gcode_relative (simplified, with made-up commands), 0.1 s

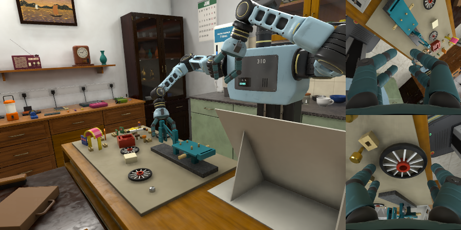R 310 -408 38, 16 38 -91, -92 40 1, 99, tips 19 -57 131, 19 58 131, -19 58 131, -19 -58 131. L 327 1 344, 17 -37 -91, 65 -66 38, 22, tips 19 19 131, 19 -19 131, -19 -19 131, -19 19 131. Base. Camera 969 525 404, -60 -77 -23, -78 62 -6

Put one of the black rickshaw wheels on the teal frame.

T1 G91 G1 X0.0 Y0.0 Z0.0 A0.0 B0.0 C0.0 S98.8
T2 G91 G1 X0.0 Y0.3 Z0.1 A0.0 B0.0 C0.0 S21.7
